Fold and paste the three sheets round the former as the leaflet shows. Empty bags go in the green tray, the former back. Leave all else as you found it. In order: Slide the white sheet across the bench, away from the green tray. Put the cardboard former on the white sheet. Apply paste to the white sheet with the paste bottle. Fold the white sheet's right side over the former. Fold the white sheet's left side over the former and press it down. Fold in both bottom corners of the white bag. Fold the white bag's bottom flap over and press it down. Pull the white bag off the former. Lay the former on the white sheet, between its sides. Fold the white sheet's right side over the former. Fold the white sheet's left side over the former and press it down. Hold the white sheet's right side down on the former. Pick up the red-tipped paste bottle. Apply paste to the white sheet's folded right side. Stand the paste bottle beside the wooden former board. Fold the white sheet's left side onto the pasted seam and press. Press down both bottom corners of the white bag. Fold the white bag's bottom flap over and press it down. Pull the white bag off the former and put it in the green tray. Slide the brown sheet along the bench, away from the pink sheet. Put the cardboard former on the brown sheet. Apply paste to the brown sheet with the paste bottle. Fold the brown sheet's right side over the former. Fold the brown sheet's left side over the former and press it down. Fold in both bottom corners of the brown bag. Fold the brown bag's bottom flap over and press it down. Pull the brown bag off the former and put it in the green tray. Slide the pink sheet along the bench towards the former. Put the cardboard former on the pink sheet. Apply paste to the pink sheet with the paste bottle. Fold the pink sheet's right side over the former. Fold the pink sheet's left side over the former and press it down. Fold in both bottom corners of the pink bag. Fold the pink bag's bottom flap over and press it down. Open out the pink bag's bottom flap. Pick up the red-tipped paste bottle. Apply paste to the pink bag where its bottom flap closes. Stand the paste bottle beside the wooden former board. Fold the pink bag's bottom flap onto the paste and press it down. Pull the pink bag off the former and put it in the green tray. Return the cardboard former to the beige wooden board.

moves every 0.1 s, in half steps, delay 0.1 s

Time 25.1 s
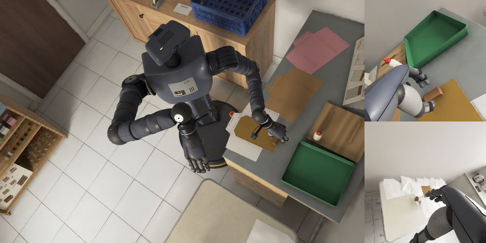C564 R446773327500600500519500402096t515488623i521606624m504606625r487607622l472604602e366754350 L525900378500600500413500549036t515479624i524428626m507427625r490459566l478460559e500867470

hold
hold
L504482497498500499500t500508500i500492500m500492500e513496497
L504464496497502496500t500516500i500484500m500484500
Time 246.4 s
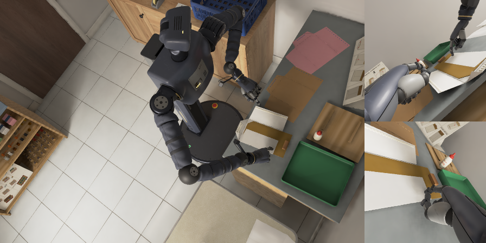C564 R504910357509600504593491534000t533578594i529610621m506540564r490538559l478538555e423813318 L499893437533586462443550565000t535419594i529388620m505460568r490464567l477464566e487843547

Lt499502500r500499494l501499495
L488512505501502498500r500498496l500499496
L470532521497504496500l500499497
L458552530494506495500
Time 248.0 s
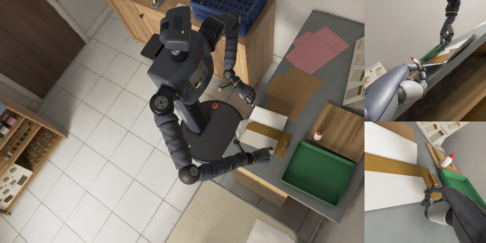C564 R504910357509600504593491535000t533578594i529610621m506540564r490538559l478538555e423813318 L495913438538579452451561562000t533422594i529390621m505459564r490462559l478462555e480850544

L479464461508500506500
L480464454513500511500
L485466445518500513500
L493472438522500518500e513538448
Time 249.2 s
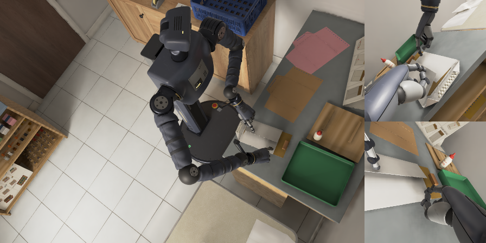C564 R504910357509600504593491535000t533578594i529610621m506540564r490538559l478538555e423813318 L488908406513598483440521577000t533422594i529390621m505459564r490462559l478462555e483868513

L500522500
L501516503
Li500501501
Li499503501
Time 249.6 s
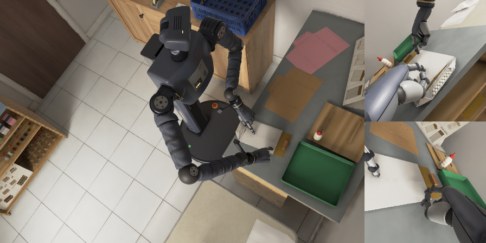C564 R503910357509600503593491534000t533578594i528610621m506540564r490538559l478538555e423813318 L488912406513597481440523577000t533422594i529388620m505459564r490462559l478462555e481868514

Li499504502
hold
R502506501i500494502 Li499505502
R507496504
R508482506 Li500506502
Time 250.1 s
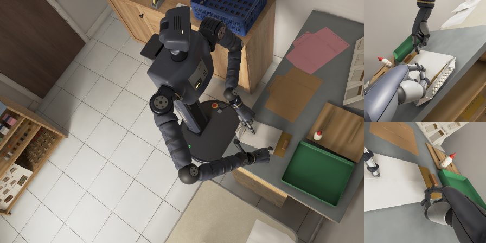C564 R504910357508600503594491534000t533578594i528608622m506540564r490538559l478538555e424813318 L488912406514597481440523577000t533422594i529388620m505459564r490462559l478462555e481869514

R506468505
R498470517500504500500i500503499
R487492538501512494500i500505498 Li499506503
R482510558504518488500
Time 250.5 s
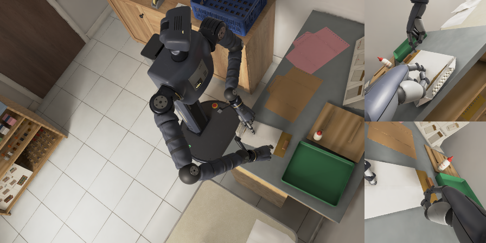C564 R505904359507600503594492533000t533578594i528605623m506540564r490538559l478538555e423810317 L488912406514597481440524577000t533422594i529389621m505459564r490462559l478462555e481868514

R478514565504524484500
R482516558503522486500
R488518541504516488500
R493522523502510492500 Li500507502
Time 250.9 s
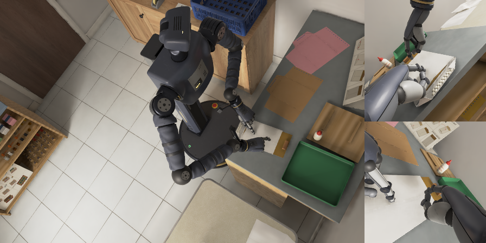C564 R500907372517598503597483518000t533578594i528609621m506540564r490538559l478538555e409832322 L488912406514597481440524576000t533422594i528389621m505459564r490462559l478462555e481868514

R494526508
R497526501 Li500506502
R499524497 Li499507502
R499518497
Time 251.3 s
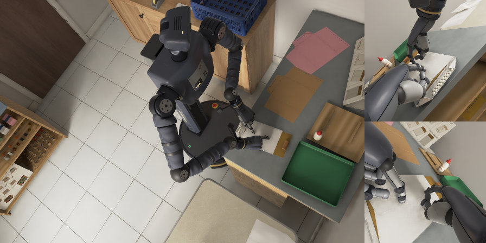C564 R499912375521598503597479514000t533578594i528610621m506540564r490538559l478538555e406839325 L488912406514597481440524576000t533422594i529389621m505459564r490462559l478462555e481868514

R498514499499502502500 L503512504505502503500
R498512499500504504500i501498501e506502501 L506510505505504503500
R499512502499506506500e508502502 L510510507505506503500i500508503
R499510502497510505500e505508507 L511510510505508503500
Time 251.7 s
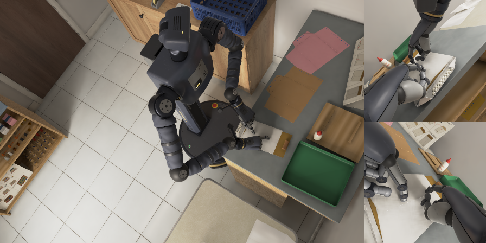C564 R499912376523597504597477512000t533578594i529612620m506540564r490538559l478538555e405840326 L488912406513597481441524577000t533422594i529389621m505459564r490462559l478462555e482868514

R497510505498512504500i500497502 L512510513506510501500i499508503
R497510505500512504500 L513510513506510501500
R497510505499512506500i499496502 L516510513505510503500i497510504
R500510504499510506500i499494503 L513510513504510502500
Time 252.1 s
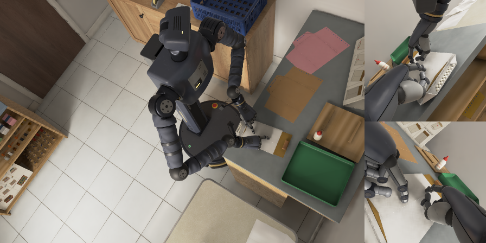C564 R498912376523597502597477505000t533578594i530613620m506540564r490538559l478538555e403843328 L490912407512597480447523582000t533422594i531388620m505459564r490462559l478462555e486866516

R498510504499510506500 L513510513504508502500i495511504
R498510504497508505500i499493503 L513510511505506503500
R499512502497506505500i498492503 L509510509506504501500i494511504
L507510508i494512504
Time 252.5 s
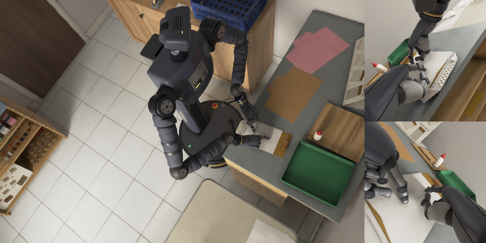C564 R498912378523597500597477498000t533578594i530613620m506540564r490538559l478538555e403845330 L492912409510597479453523586000t533422594i531388620m505459564r490462559l478462555e491863519

Ri498492503
Ri498492503 Li494513504
Ri498491503 Li494514504
hold
Li495514504
hold
Ri498491503
Ri498490503
Li496514504
Ri498489503
hold
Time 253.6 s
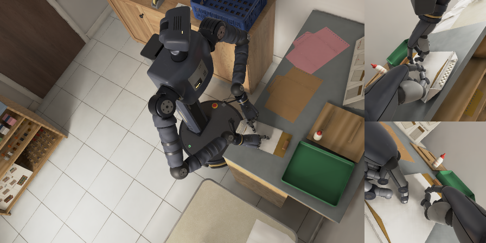C564 R498912378523597500597477497000t533578594i529611620m506540564r490538559l478538555e403846330 L492912409510597479455523586000t533422594i529390621m505459564r490462559l478462555e491862519

hold
Ri498489504
hold
Ri498488504 Li496515504
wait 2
Ri498488504 Li496515505
hold
Ri498487504
Li496514504
Li496513504
Ri498487504
L504514509
Li496514503
Ri498487504
Li496514503
hold
Ri498487504
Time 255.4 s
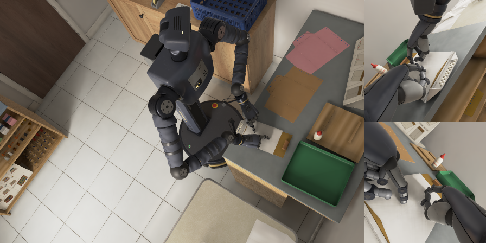C564 R498912378523597500597477497000t533578594i529610621m506540564r490538559l478538555e403846330 L492912409510597479455523586000t533422594i529390621m505459564r490462559l478462555e491862519

hold
hold
R495514497
hold
Ri498486504 Li497514504
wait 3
Li496514505
hold
hold
Li496513504
Li496512504
Ri497486504
R496512498 L504512504
R503502499 L507500499i496512503
R509488500 L508488493i496512503
R507474499 L505474494i497512503
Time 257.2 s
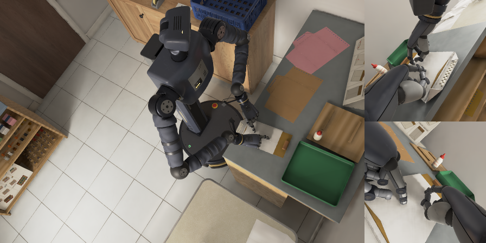C564 R499911378523597499597477497000t533578594i528608622m506540564r490538559l478538555e404846330 L492911409510597480454523586000t533422594i528392623m505459564r490462559l478462555e492862519

R497464501i499491502 L501462503502500501500i498509502e517492497
R475468510501502498500i501505499 L492458521498500499500i502495498e512484520
R450482520501506494500i502510498 L483464543496500498500i503488496
R431488526498508490500i502513496e444510505 L472472560495500497500i503487496
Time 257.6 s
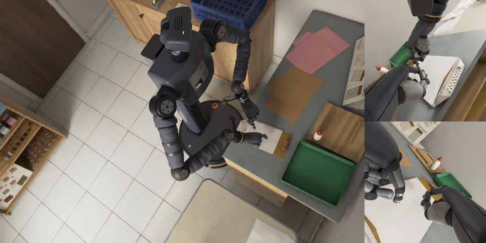C564 R498905379522598499598478496000t533578594i526596625m506540564r490538559l478538555e403843328 L493904410510598481454522586000t533422594i525403625m505459564r490462559l478462555e494861520

R420488529498508490500 L467478571495500497500i502493498
R417490532499508488500i501504498 L469486567
R417494532498508486500 L475492555498500499500
R417504532497508483500e428510524 L487498531
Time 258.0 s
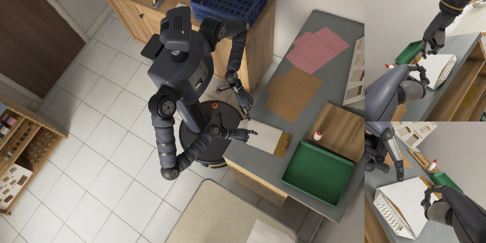C564 R479902386531595497595469490000t533578594i528609621m506540564r490538559l478538555e385847332 L485899425511597477455526585000t533422594i529390621m505459564r490462559l478462555e490852537

R417514532496508480500e432510529 L496500509
R417518532496508478500e433510531
R417520532496508478500e441510533
R427518530496506480500
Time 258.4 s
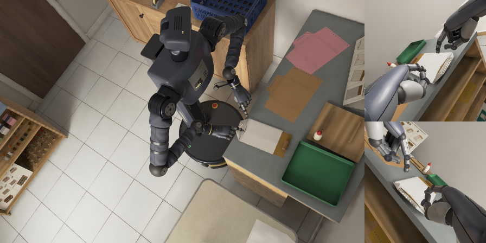C564 R463904391543590493589456485000t533578594i529609621m506540564r490538559l478538555e373848336 L484898428512597477455526585000t533422594i529390621m505459564r490462559l478462555e489852538

R440514526497506483500
R465510516498504490500
hold
hold
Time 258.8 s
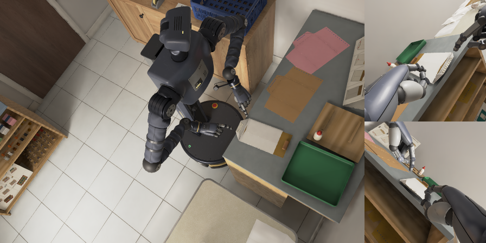C564 R451906397553584489582445482000t533578594i529609621m506540564r490538559l478538555e365849342 L484898428512597477455526585000t533422594i529390621m505459564r490462559l478462555e489852538

hold
hold
L499500502
R504500493501496507500 L489508504496494496500
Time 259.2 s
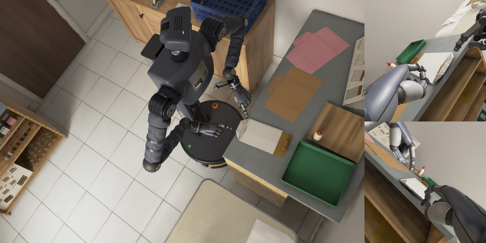C564 R451906397553584489582446483000t533578594i529609621m506540564r490538559l478538555e365849342 L484898428512597477455526585000t533422594i529390621m505459564r490462559l478462555e489852538

R513498479502490519500 L472522506485488490500
R520496470504486529500 L457534510476484486500e416514520
R524496465505484534500 L449540512473480482500e405514515
R525500468506484537500 L455544509475484483500
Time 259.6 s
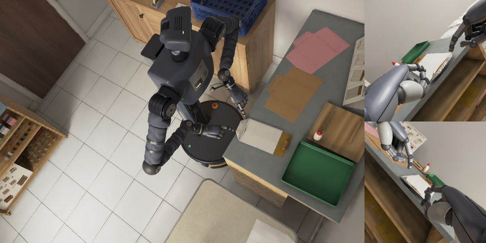C564 R453906393543590493589457487000t533578594i529610621m506540564r490538559l478538555e367845336 L479903429520593468450537578000t533422594i529390621m505459564r490462559l478462555e478854541

R521506475505488538500 L471546504480492486500
R513514484504492536500 L489544499487496491500
R504518496503496526500 L498538499492498494500
R496522500501500516500 L501524498496500496500
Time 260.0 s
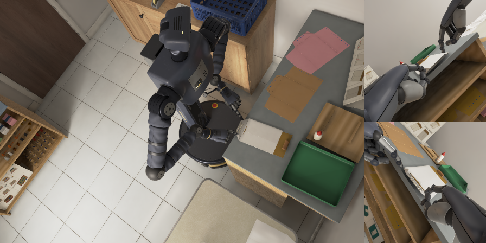C564 R456908387517599499598483495000t533578594i529610621m506540564r490538559l478538555e375840329 L473912429532584457449554567000t533422594i529390621m505459564r490462559l478462555e465857540

R491524500500500509500 L498510499
R489524499e504502500 L502502496
R487530496i500498501 L508502488500500500500
R487536494i501497502 L513502482503500504500
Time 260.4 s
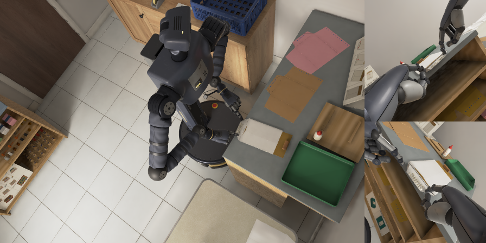C564 R455911387511599500599489496000t533578594i528615619m506540564r490538559l478538555e377840329 L473915429534583455450556566000t533422594i529390621m505459564r490462559l478462555e465858538

R487538494 L515496483510500507500
R489536495499502511500i500491504 L516486486518500513500
Ri500488506 L515480487528500521500
R498528495i500484508 L514478489534500526500e530512481
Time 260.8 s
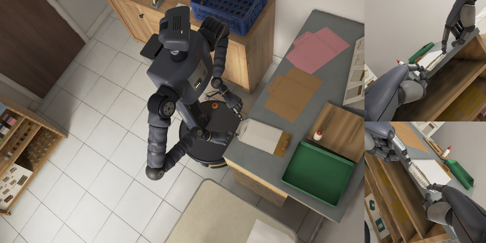C564 R453914387515599501599485496000t533578594i530625614m506540564r490538559l478538555e374840330 L475914426527589464446545571000t533422594i529390621m505459564r490462559l478462555e466860536

Ri500481509 L513480493537500530500
Ri500480510 L508488497534502526500
Ri499478510 L502498501526502520500
Ri499477510 L499510506516500513500
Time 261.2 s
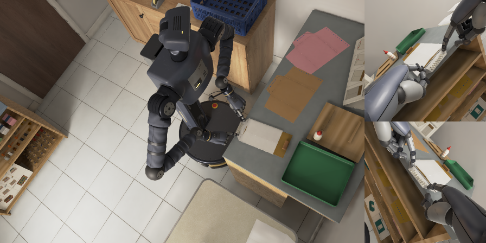C564 R453914387516599501599484496000t533578594i530624614m506540564r490538559l478538555e374840329 L477911425511598485440518578000t533422594i529390621m505459564r490462559l478462555e472862531

Ri499476510 L500520509508500506500
Ri499474510 L499530511
Ri498473510 L498538513
Ri498471510 L501538512i500509504
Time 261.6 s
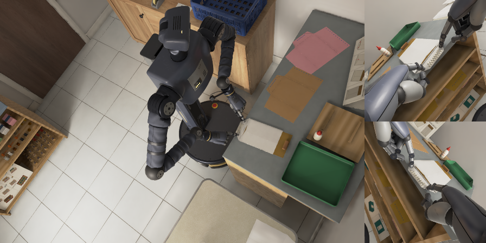C564 R453914387516599501599484496000t533578594i530622616m506540564r490538559l478538555e374840329 L476912427506599490440512579000t533422594i529383618m505459564r490462559l478462555e473862531

Ri498470510 L502534510i499513506
Ri498469510 L504532506i499515507
Ri498467510 Li499517508
Ri498466510 Li498519508
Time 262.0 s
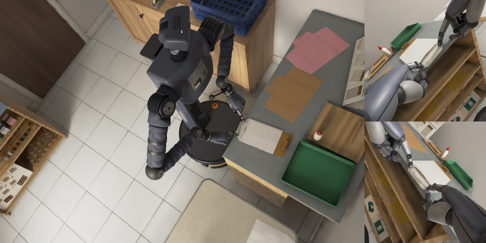C564 R454914387516599501599484495000t533578594i529620617m506540564r490538559l478538555e374840329 L475914428508599487440515579000t533422594i530378615m505459564r490462559l478462555e472861533

Ri498465510 Li498520509
Ri498465510 L504528504i498522509
Ri498465509 Li498524510
Li497525510
R494526495 L504522500i497526510
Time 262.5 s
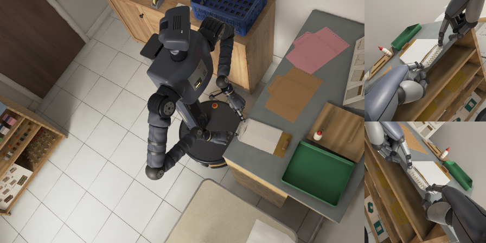C564 R454913387517599501598483495000t533578594i530617618m506540564r490538559l478538555e374840329 L475914428508599486441516579000t533422594i530379616m505459564r490462559l478462555e472861533

R502514496i498465508 L507510495i497526510
R510502498i497465508 L511498487i497526509
R518492500i497466506 L514490480i497524507
R515482501 L511482483i497519504e518512469
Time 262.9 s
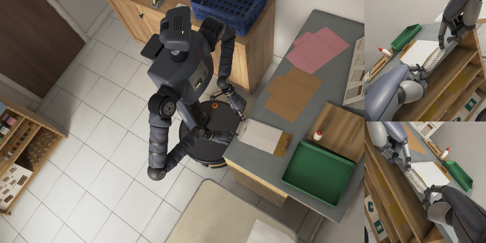C564 R458910387513599501599487495000t533578594i529601624m506540564r490538559l478538555e377841329 L477910424506599489440513579000t533422594i529396624m505459564r490462559l478462555e474864529

R502472501i497476503 L505470494i497518503
R506474492497496505500i498486501 L493474496499496497500i498510501
R529486474499490497500i501514499 L476494495490492488500i501491498
R547502461501484494500i501519497e518472478 L464512491480488481500i502485497
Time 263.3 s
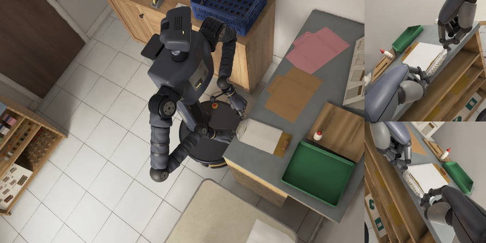C564 R460905386510599500599490498000t533576596i527583627m506540564r490538559l478538555e379839327 L477906423508599490439513578000t533422595i526412626m505459564r490462559l478462555e474864527

R556506452500480491500i501518497e523470476 L457518487474484476500i502486497
R550510454500482491500i500512497 L451522487473482473500i502488497
R538518465501488494500i501510497 L448522487471484472500e431504490
R521522481500494496500 L451520487473486473500e449506481
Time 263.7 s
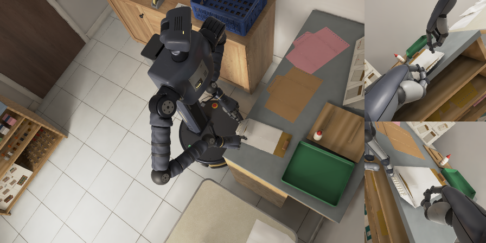C564 R471907376516599502598484511000t533578594i528604623m506540564r490538559l478538555e383833323 L468909420528592474434538565000t533422594i529393623m505459564r490462559l478462555e458866528

R506522492 L459518488476486477500
R499522497 L472512493483490485500
R496518498500500500500 L488504496492496494500
R496512498
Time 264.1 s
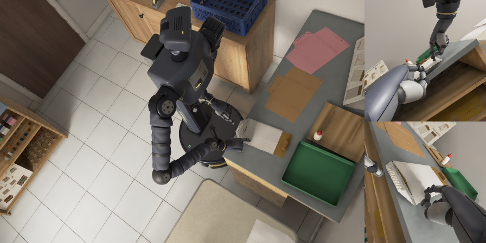C564 R473911374518598502598482512000t533578594i529611621m506540564r490538559l478538555e384835323 L460912417544582463437557552000t533422594i529390622m505459564r490462559l478462555e448867523

R498510499i499498501
hold
Ri499496501
Ri500496502
hold
Ri500495502
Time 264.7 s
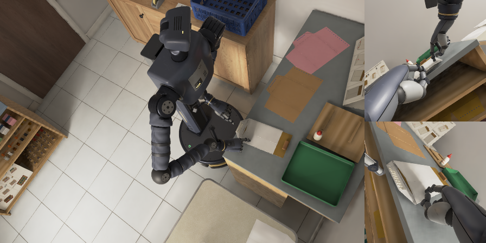C564 R473912375519598503597481513000t533578594i529612621m506540564r490538559l478538555e383835324 L460912417544582463437557552000t533422594i529390622m505459564r490462559l478462555e448867523

hold
L503502499
Ri499495502
hold
Ri499494502 L500500500
L500504500
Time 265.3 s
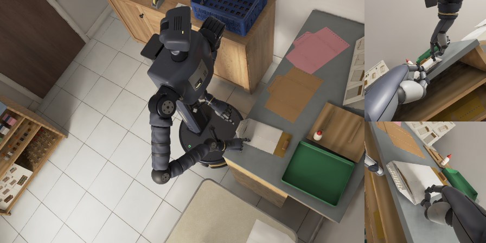C564 R473912375519598503597481513000t533578594i529611621m506540564r490538559l478538555e383835324 L461912417544582463437557552000t533422594i529390622m505459564r490462559l478462555e449867523

L502520496
L504538493
L506546492
Ri500494503 L507544490
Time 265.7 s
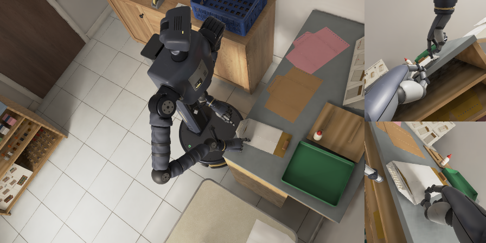C564 R473912375519598503597481513000t533578594i529611621m506540564r490538559l478538555e383835324 L461919416544582463437557552000t533422594i529390622m505459564r490462559l478462555e449869520

L518526487
Ri500493503 L526504484
Ri500494502 L521486490
Ri500493502 L511472496
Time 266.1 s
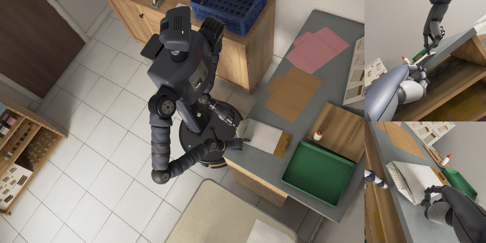C564 R473912375519598503597481512000t533578594i529611621m506540564r490538559l478538555e383835324 L465922414544582463437557552000t533422594i529390622m505459564r490462559l478462555e450870518

Ri500495502 L509470496
Ri499494502 L515472492
L521470490502500501500
L524468488504500504500
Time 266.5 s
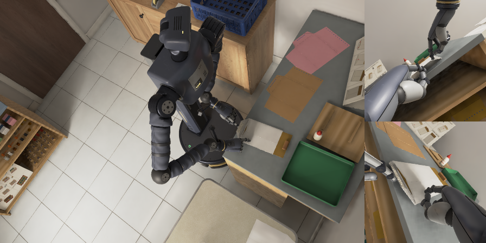C564 R473912374519598503597481512000t533578594i529611621m506540564r490538559l478538555e383835324 L468915413543582463436557552000t533422594i529390622m505459564r490462559l478462555e451869519

Ri499493502 L527470487510500512500
L530474484515500519500
L531482482518500522500
L531492482520500523500e516512472
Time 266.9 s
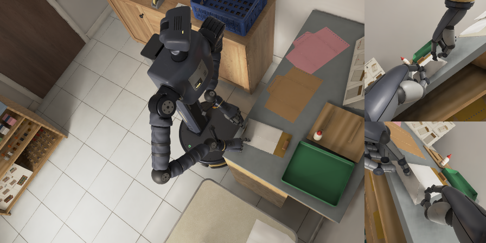C564 R473912375519598503597481512000t533578594i529610621m506540564r490538559l478538555e383835324 L474909410534589471431545557000t533422594i529390622m505459564r490462559l478462555e451870518

L528502485519502521500
L521510488514502516500
L513514496508500511500i500499499
L507518499
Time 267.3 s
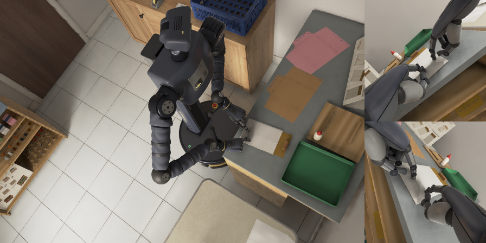C564 R473912375519598503597481513000t533578594i529610621m506540564r490538559l478538555e383835324 L478910407521596482426527562000t533422594i529390622m505459564r490462559l478462555e455872513

L501518503
L500516504i499500500
L500514504502500501500i499502501
Ri500493503 Li499503501
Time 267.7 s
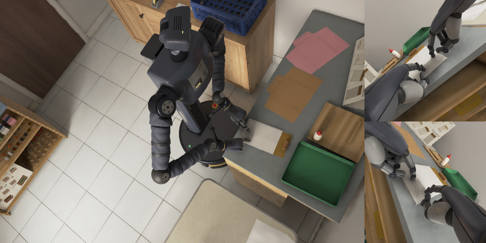C564 R473912375519598503597481512000t533578594i528610621m506540564r490538559l478538555e383835324 L478913408520596482426527562000t533422594i530386619m505459564r490462559l478462555e455872513

hold
Ri500492503
hold
R496510500 L499508502
Li498504502
R492510503 L496508504i498505503
R488510505 L492508507i498506503
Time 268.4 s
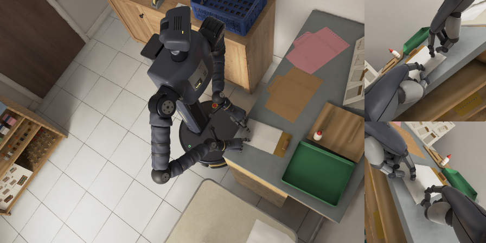C564 R473912375519598502597480512000t533578594i528611621m506540564r490538559l478538555e383835324 L478913408521596482426528562000t533422594i529384619m505459564r490462559l478462555e455872513

R482508509 L488508510i498508504
R479508512 L485506513i499510505
R478508513i501490503 L481506515i499511505
R478508513 L481508515i499515505
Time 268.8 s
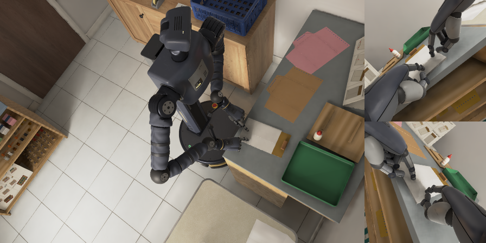C564 R470912376519598502597481512000t533578594i528612621m506540564r490538559l478538555e382835324 L476913410521596482426528562000t533422594i529384619m505459564r490462559l478462555e454871515

R478508513i501489503 L479508516
R475508514 L479508516i499515505
R475508514i501489503 L478510518
R476508512 L478510518i499515505
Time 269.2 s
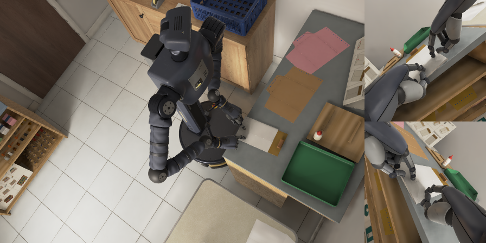C564 R466912379519598502597481512000t533578594i528611621m506540564r490538559l478538555e379836325 L472913412521596481426528562000t533422594i529387620m505459564r490462559l478462555e451870517

R478508513 L480510517
R480508512 L482510513i498516505
R482508509i500490503 L485510513
R484510505 L486510511i498516505e500498504
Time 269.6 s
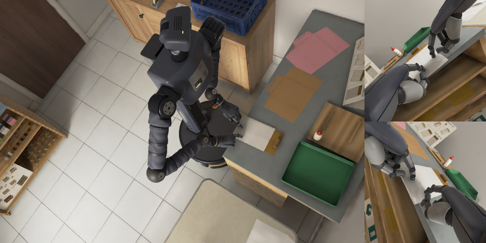C564 R463912382519598502597481512000t533578594i529609621m506540564r490538559l478538555e376836326 L468913415521596481426528561000t533422594i529387620m505459564r490462559l478462555e449869519

R487510504 L488510510i498517505
R489510504 L492510507
Li498517505
L496512504i499517505
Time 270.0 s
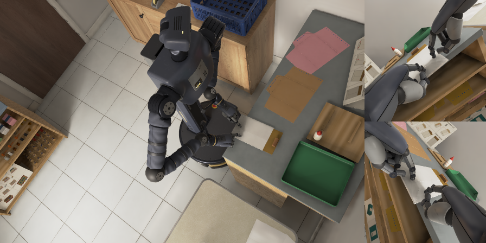C564 R461912383520598503597480512000t533578594i529609621m506540564r490538559l478538555e375836327 L467913416521596481426528561000t533422594i529388621m505459564r490462559l478462555e449869520

Li499518505
hold
Ri499490504
Li498518505
Ri499491503 Li498519505
R496510500
hold
hold
Li498520505
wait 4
Li498520504
hold
hold
Li498520505
